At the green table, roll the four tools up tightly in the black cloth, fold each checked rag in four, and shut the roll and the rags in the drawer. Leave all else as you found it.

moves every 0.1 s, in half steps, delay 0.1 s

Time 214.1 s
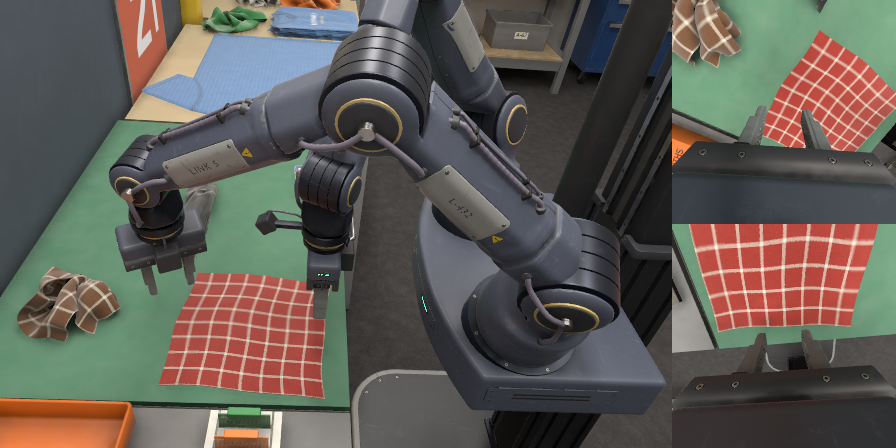C537 R504658400500600500499500600045e527538444 L447648397497599516587495548045e513549367

R502516502 L501516508496462496500
R502516500 L502516506496462496500
R502516500 L504516506496464496500
R502516500 L503516508496464496500
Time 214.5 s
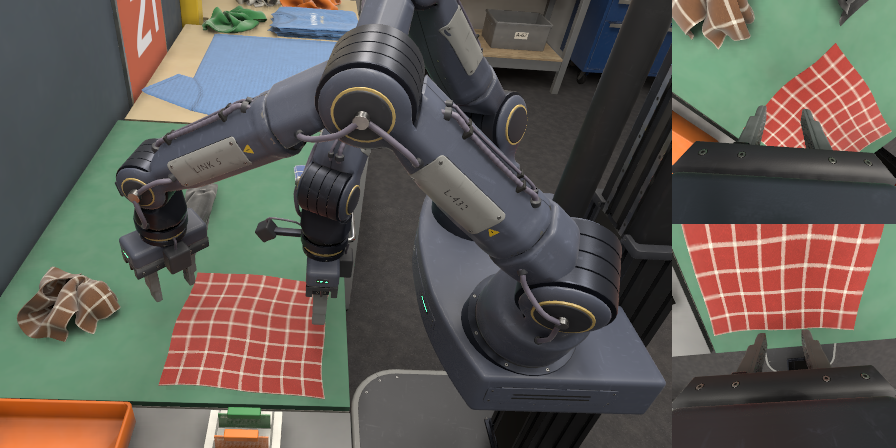C537 R504661400500600500499500600045e526540442 L447651398497599512571494570045e512550372

R502516502 L503516508496464496500
R502516502 L503514508496462494500
R502516500 L502516506496464494500
R502516500 L502516506496462496500
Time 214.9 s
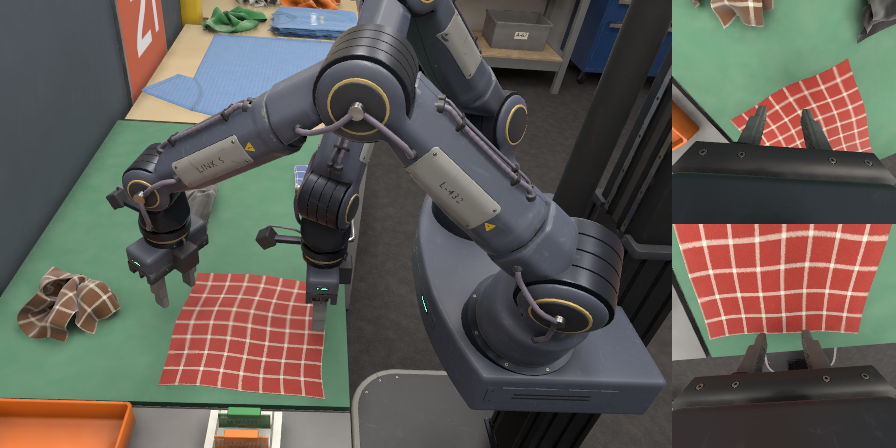C537 R504665400500600500499500600045e524542441 L448655399498600508550494587045e511552378

R502516500 L503518508496462496500
R502516500 L505520508496462496500
R500516500 L503528508496464496500
R500516500 L503540508494462497500
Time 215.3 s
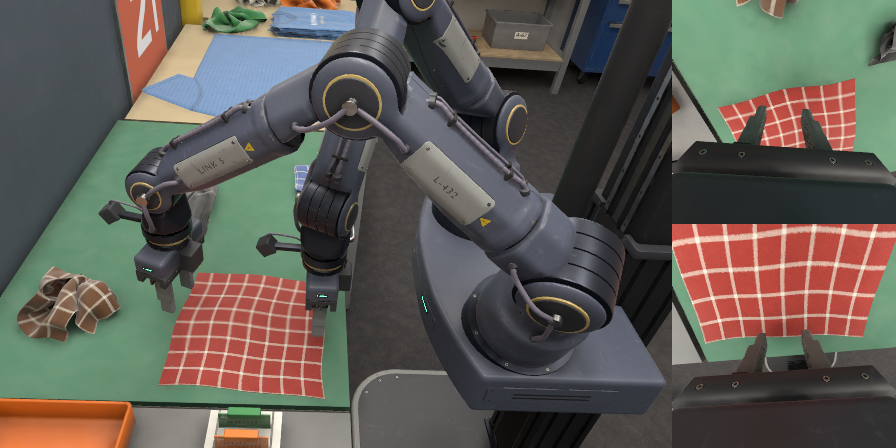C537 R504668400500600500499500600045e523544438 L448659401499600504525496597045e510555383

R500516502 L503558510494462497500
R502514502 L503566510494466499500
R502510500 L502548506496478500500
hold
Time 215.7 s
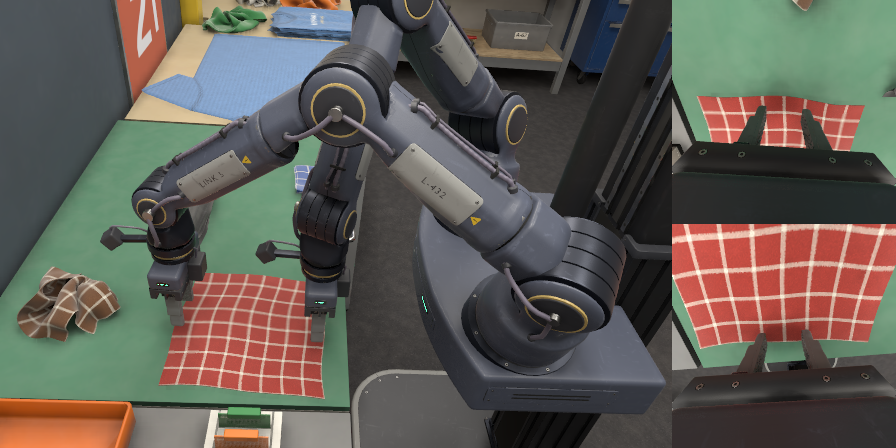C537 R504672400500600500499500600045e522546437 L448671402501600500500500600045e507563390

R502498500
hold
L502500500
R500506500500498498500 L502508498
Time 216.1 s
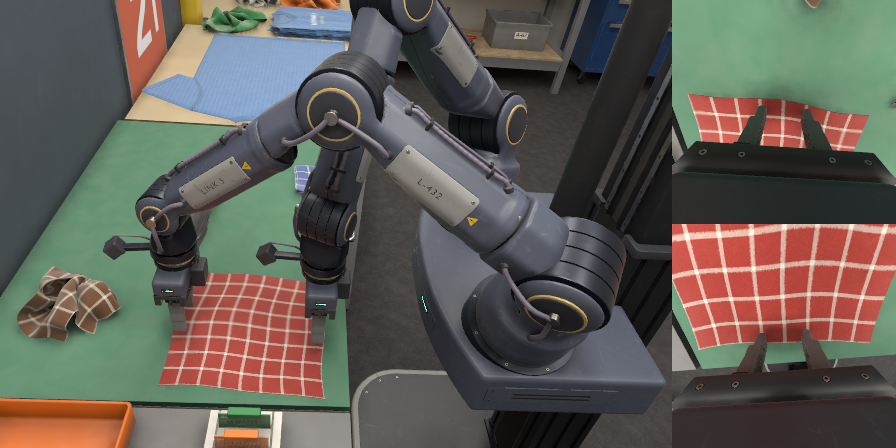C537 R504672400500600500499500600045e522546437 L448672402500600500499500600045e507563390

R500514498 L504514498
hold
L502502502
hold
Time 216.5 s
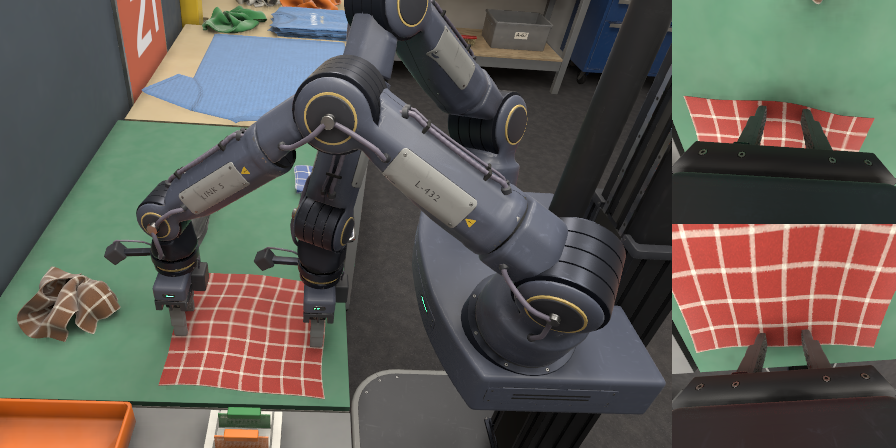C537 R504674400501600500498500600045e521547436 L448674402500600500499500600045e507564390

hold
R502500502
R502502502 L502500500
R502504500 L502502500
R502504500
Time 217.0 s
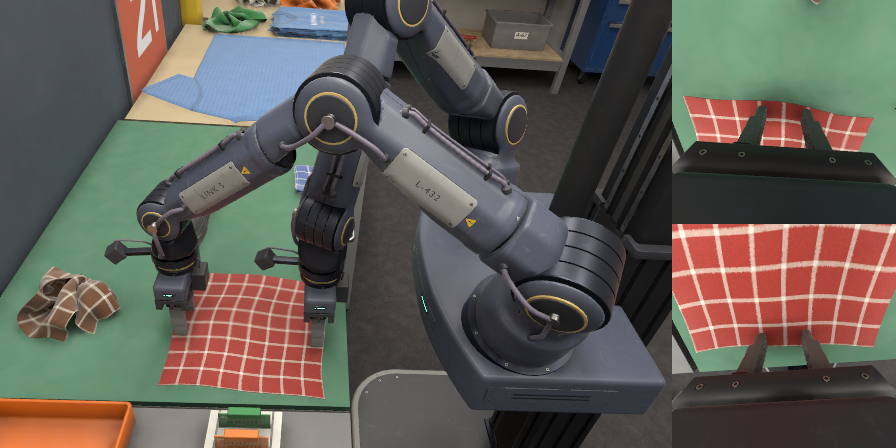C537 R504674400501600500498500600045e521548436 L448674402500600500499500600045e507564390

R502502500 L502502500
R502504500
L502502500
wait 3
R502504500500500500490 L500504500500500500490
R502502500500500500490 L500504500500500500490
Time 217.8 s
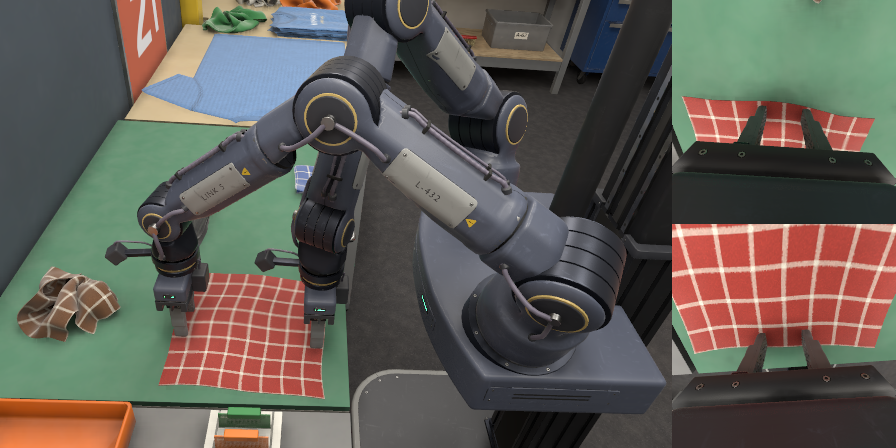C537 R504674400501600500498500600045e521548436 L448674402500600500499500600045e506564390

R502504500500500500490 L502502500500500500490
R502504500498500500490 L502502500500500500490
R502504502498500500490 L502502500500500500490
R502502502500500500490 L502502500500500500490
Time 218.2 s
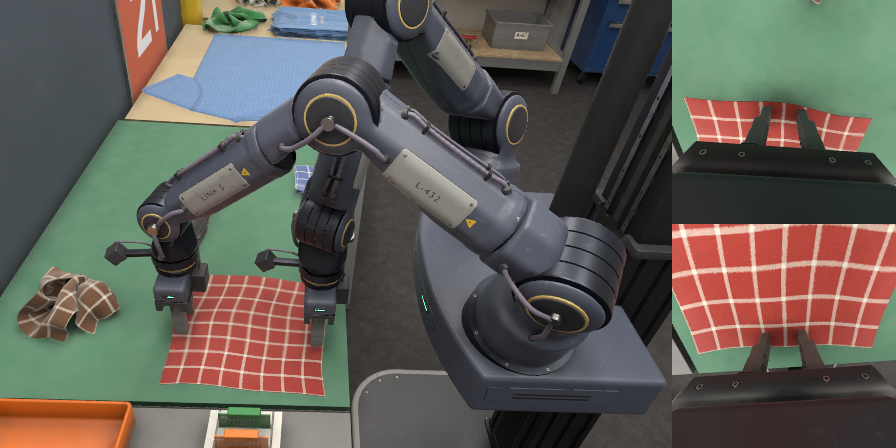C537 R504674400500600499498501600035e521548436 L448674402500600500499500600026e506564390

R502504500500500500490 L502504500500500500490
R502504498500500500490 L502502500500500500490
R502502498498500500490 L502502500500500500492
R502504500500500500492 L502504500500500500493
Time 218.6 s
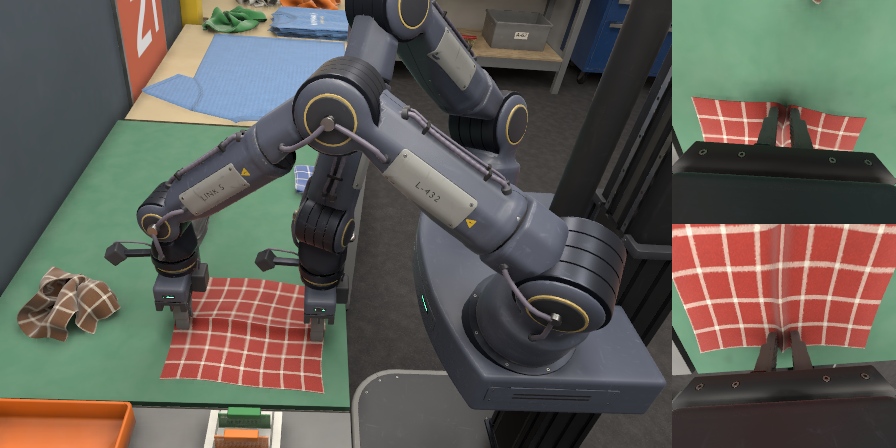C537 R504674400500600500498500600017e521548436 L448674402500600500499500600008e506564390

R502504500500500500492
L502502500500500500495
R502504500498500500495
hold
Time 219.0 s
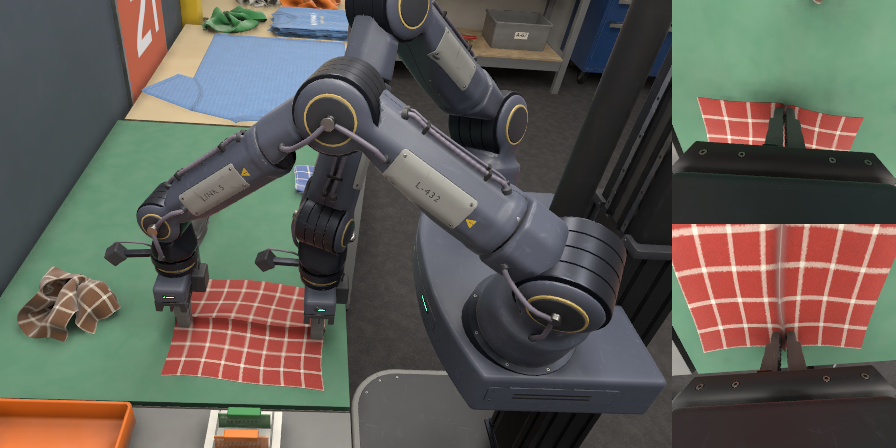C537 R504674400500600500498500600003e521548436 L448674402500600500499500600002e506564390

hold
L502504502
hold
L502502502
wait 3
L502504502
hold
hold
R502482502 L502482500
R502460506 L502462498
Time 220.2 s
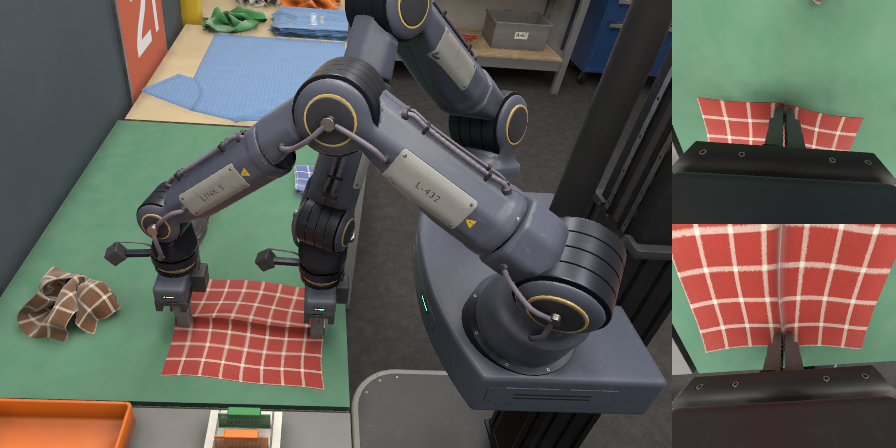C537 R504674400500600499498501600003e521547436 L448674402500600500499500600002e507564389

R502446506502502500500 L502446496
R504444506 L504444496
R504446504 L502444496
R504446504 L504444496
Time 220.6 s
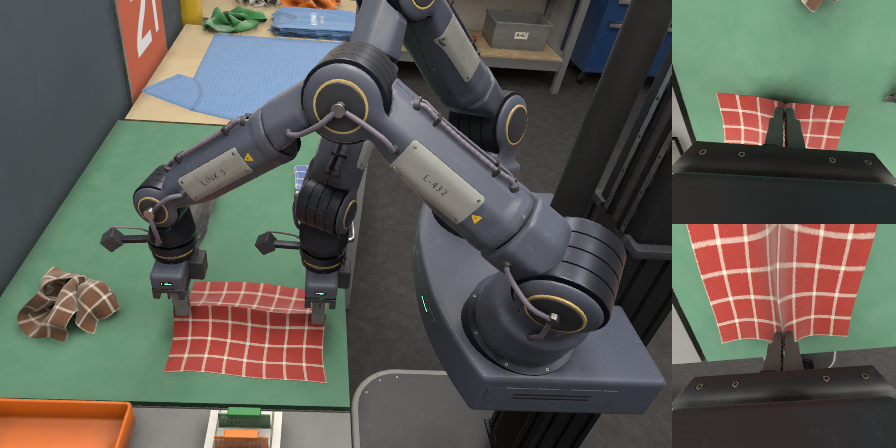C537 R504664401500600500499500600003e526540442 L448664401500600500499500600002e510557388

R506446503 L506444498
R510446503 L508446499
R510448501 L510448499
R510446501 L510446499
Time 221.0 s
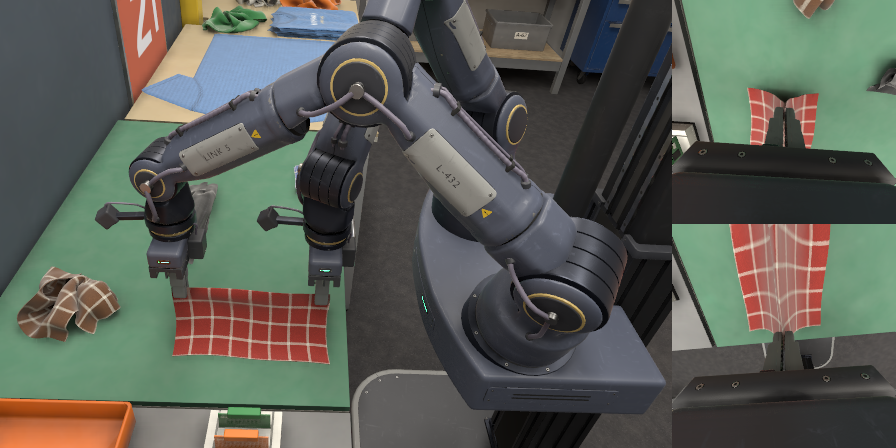C537 R506653402500600500499500600003e531535448 L449653401500600500499500600002e514551386

R510448499 L510446501
R510450501 L508448501
R508468499 L506466501
R504486500
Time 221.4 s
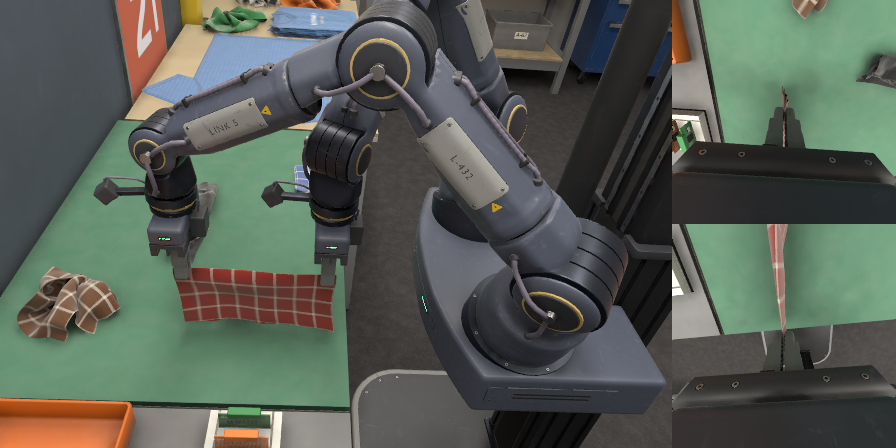C537 R507643402500600500499500600003e535531452 L451643401500600500499500600002e518546385

L502500500
hold
R502500502
hold
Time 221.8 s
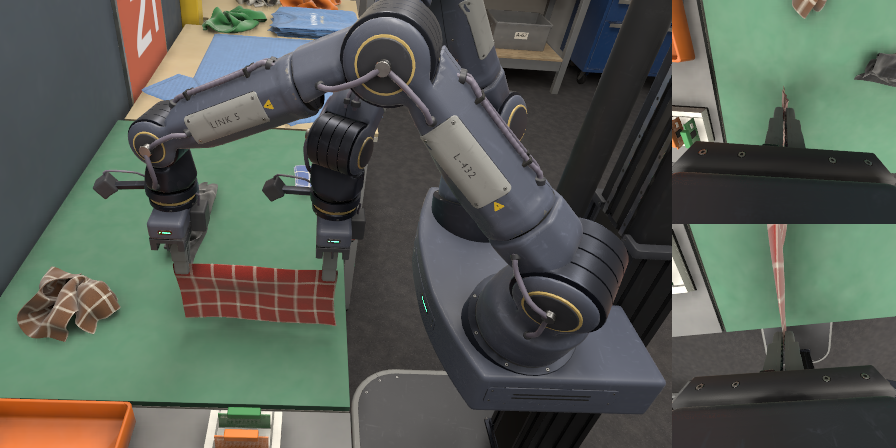C537 R507642401501600500499500600003e535531452 L451642401500600500499500600002e518546385

hold
hold
hold
hold
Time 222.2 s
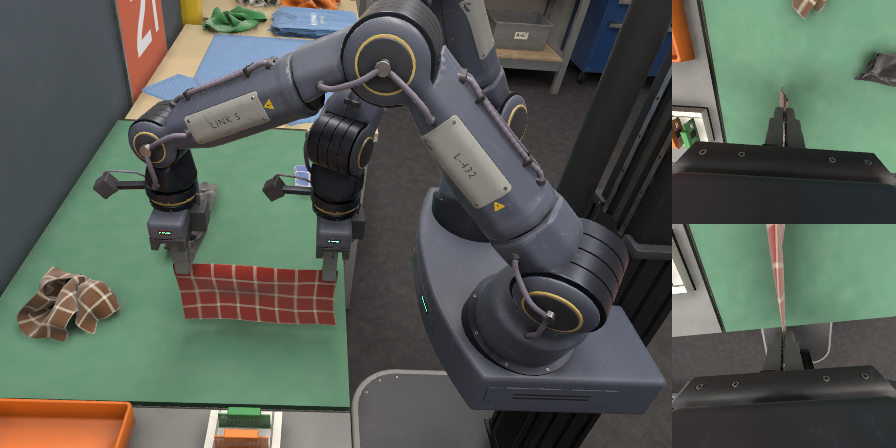C537 R507642402500600500499500600003e535531452 L451642401500600500499500600002e518546385

B499497500
B498488500
B495474499
B492460499
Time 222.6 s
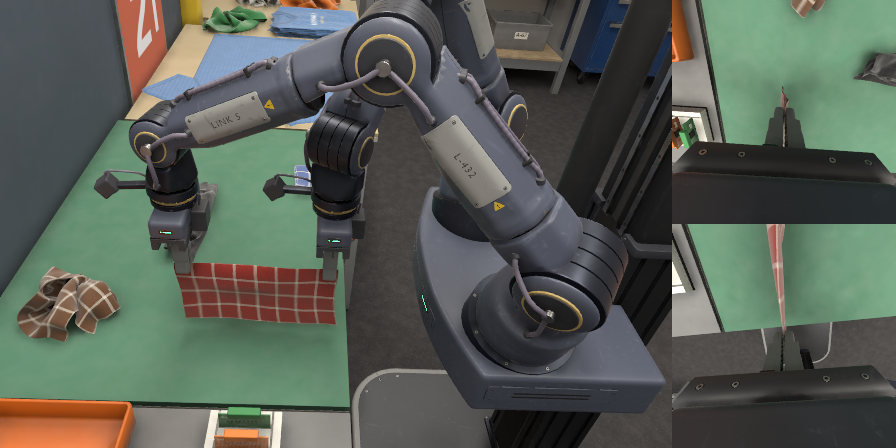C537 R508642404500600501499499600003e536531457 L452643403500600501499499600002e519546390

B490449498
B488440498
L500498502498500500500 B487437498
B487437499
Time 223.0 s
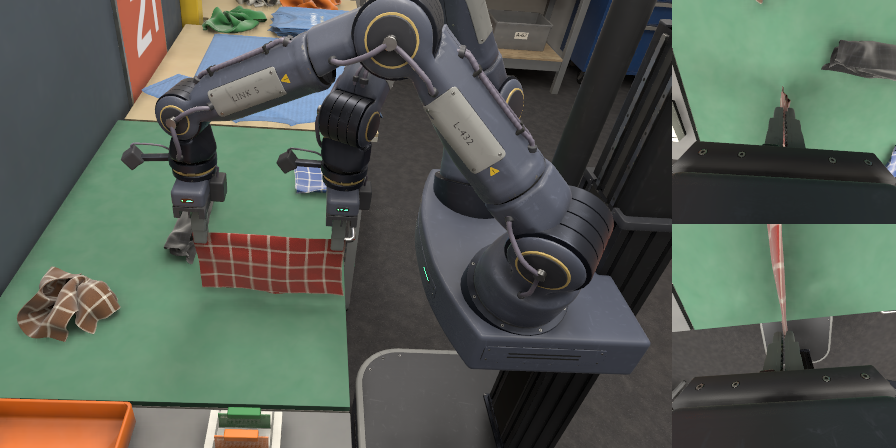C537 R511642427500600500499500600003e540531481 L455642427500600500499500600002e523546413

L502498498 B488439499
B489445498
B491454498
B494468499
